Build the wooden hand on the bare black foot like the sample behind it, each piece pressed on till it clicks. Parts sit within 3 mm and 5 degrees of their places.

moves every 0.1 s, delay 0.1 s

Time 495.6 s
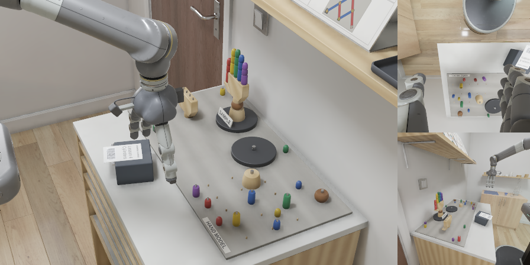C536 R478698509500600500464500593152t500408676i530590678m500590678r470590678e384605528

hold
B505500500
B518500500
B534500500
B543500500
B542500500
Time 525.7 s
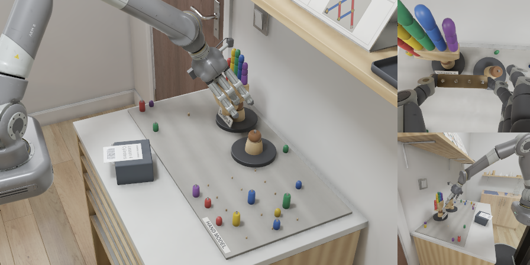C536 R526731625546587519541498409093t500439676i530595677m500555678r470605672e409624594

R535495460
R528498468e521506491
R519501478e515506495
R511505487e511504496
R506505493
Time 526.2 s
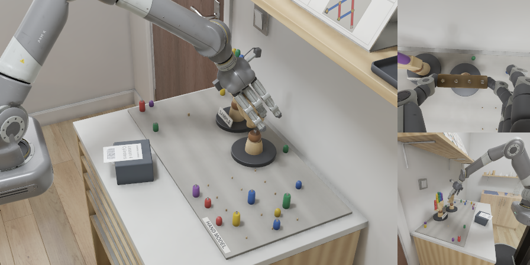C536 R543729606546587519541499409093t500439676i530595677m500555678r470605672e422626587

hold
hold
hold
hold
R500500499
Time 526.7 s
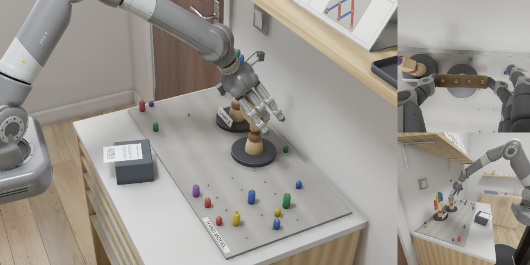C536 R544731604546587519541498409093t500439676i530595677m500555678r470605672e424627586

R500502499
R500506499
R500508500
R500505500
hold
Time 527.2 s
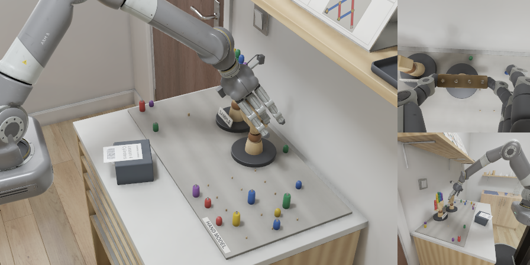C536 R545733604546587519541498409093t500439676i530595677m500555678r470605672e425628586

hold
R500504500
R500508500
R499510500
R499512500
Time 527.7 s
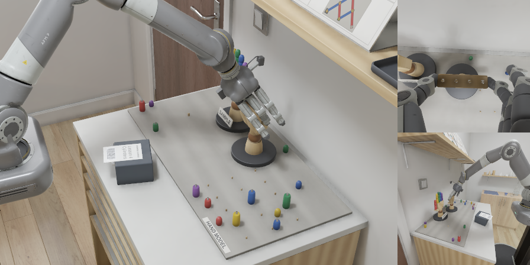C536 R545734604547586519541498409093t500439676i530595677m500555678r470605672e426628586

R499512500
hold
hold
R500506501498501500500t500517499m500473497r500501499
R500501501497502499500t500499500m500499500r500501500
R499500501497502498500t500499500m500501500r500501500
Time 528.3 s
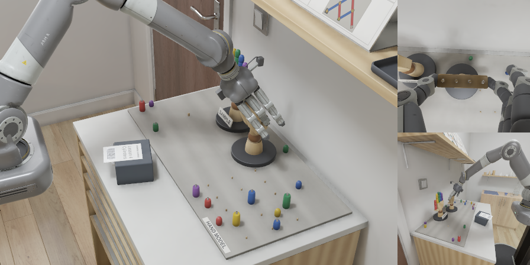C536 R545734603547586519540498409093t500439676i530595677m500555678r470605672e425628586

R499497500497502498500t500497500m500502500
R500488500t500496500m500502500
R500479500t500492500i500509496m500510500r500505496
R500475500499500500500t500492501i500517491m500511500r500512491
R500477500t500495500i500518489m500507500r500510493
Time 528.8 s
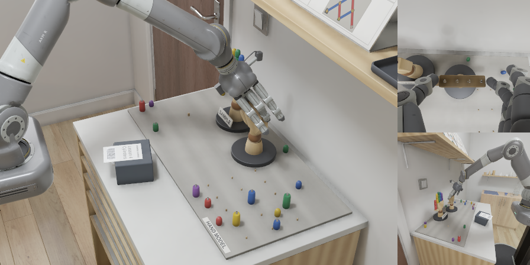C536 R544729604549586515538494408103t500434676i530596676m500560678r470605672e421627589

R500486501t500500501i500514490r500517487
Rt500502500i500513491r500513490
Ri500512491r500508493
Rr500505496
R498499501t500503500i500505496m500496500r500505495
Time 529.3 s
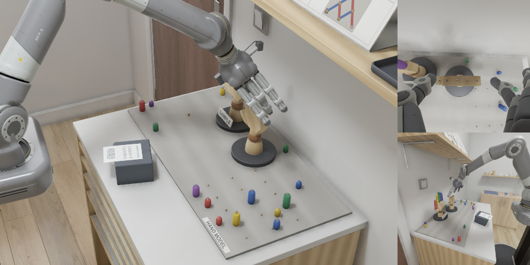C536 R545723604549586514538493408113t500431676i530622659m500568678r470620661e419625588

R489496508499500502500t500511500m500489500
R478493517498500504500m500488500
R465496527497500506500t500509500m500488500
R457502532496500508500t500506500m500488500
R454510534496501509500t500504500m500488500
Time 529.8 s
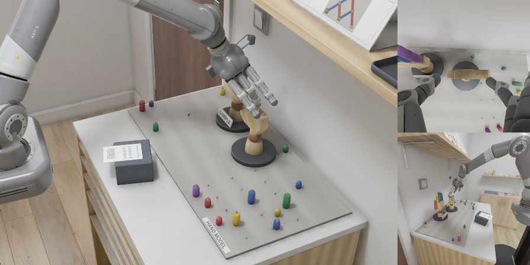C536 R533721612543589512539493408090t500441676i530625657m500554678r470624657e410624594

R453515534496501509500t500506500m500488500
R453518533496501509500t500507500m500488500
R453519533496500509500t500509500m500488500
R453519533495500511500t500511500m500488500
R453518533495500512500t500511500m500495500e486514520
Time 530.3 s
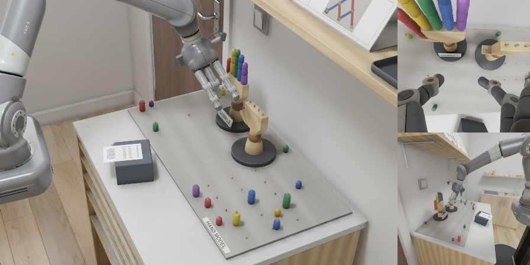C536 R509729629531595505538493408067t500448676i530625657m500539678r470625657e400626601

R454517533495499511500t500512500m500496500
R453518533496498510500t500512500m500498500
R453520531496499509500t500503499i500499500m500493499r500499501
R453521531497500507500t500511497i500497503m500480494r500496504
R453522531498500505500t500503499i500500499m500497499r500500501
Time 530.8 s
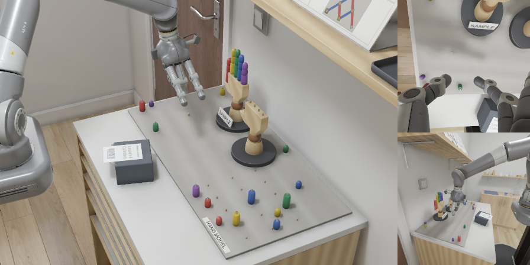C536 R483739647512599497541492409044t500463676i530624657m500530678r470624657e392633610

R454522531499499504500t500512498i500500499m500489497r500496503
R456523529499499504500t500501501i500503497m500511503r500502498
R460523527499500504500
R470520520r500505496
R481516512500500501500r500505496
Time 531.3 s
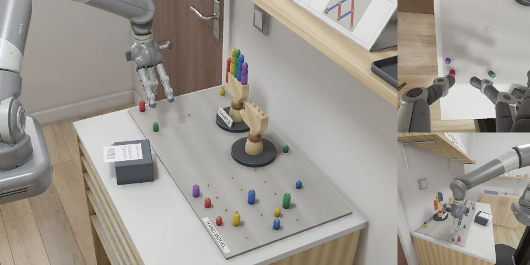C536 R458752663504600494542492409033t500469675i530624657m500526677r470620661e382639617

R491509505500500501500
hold
hold
hold
Rt500499500
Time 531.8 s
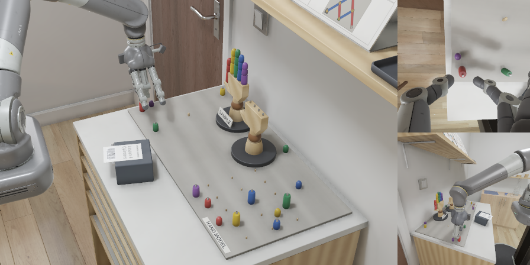C536 R453756667503600493542492409038t500468676i530624657m500530678r470623658e380642619

R500502500t500504500m500496500
R500513500m500495500
R500524499
R500527499t500504500m500495500
R500522500t500504500m500495500
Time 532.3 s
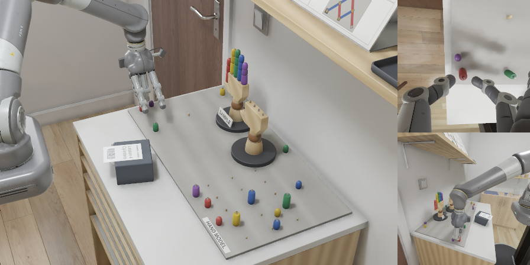C536 R453763666503600493542492410031t500472676i530624657m500526678r470623658e381646622

R500513500t500504500
R500506500t500504500m500495500
Rt500504500m500495500
Rt500504500m500495500
Rt500504500m500495500
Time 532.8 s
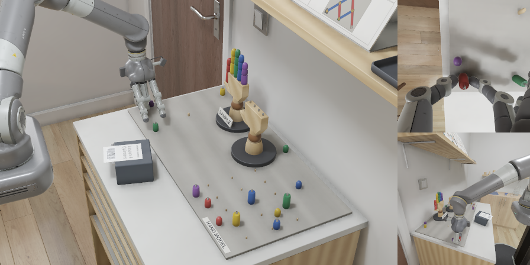C536 R453768666503600493542493409020t500476676i530624657m500519678r470623658e382647623

Rt500505499i500499501m500492497r500501499
Rt500515494i500494505m500476489r500498502
Rt500525488i500493506m500462478r500494505
R500498500t500527486i500492506m500460476r500491507
R501486499500502500500t500528487i500492506m500460477r500491507
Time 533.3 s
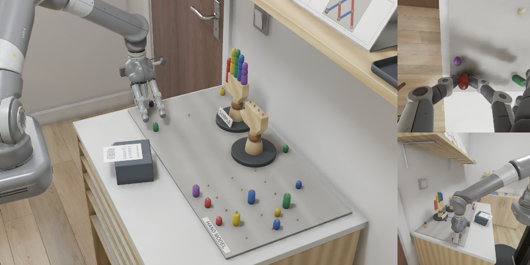C536 R453768666503600493542493409014t500479675i530620661m500516677r470621661e382647623

R504474495500504500500t500527487i500492506r500493505
R518469480500509500500i500492505e502486491
R532469465500515500500i500492505r500499501
R539469459500519500500i500492505
R538469459499522501500i500492505
